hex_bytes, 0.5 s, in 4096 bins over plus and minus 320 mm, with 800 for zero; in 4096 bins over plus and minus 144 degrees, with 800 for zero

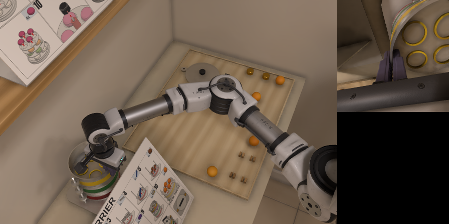R -228 962 552, -1 100 1, -90 -1 45, 4. Base. Camera 1954, -4 78 63, 100 5 0

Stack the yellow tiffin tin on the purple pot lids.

7FD8008038037FF7F9990800800800
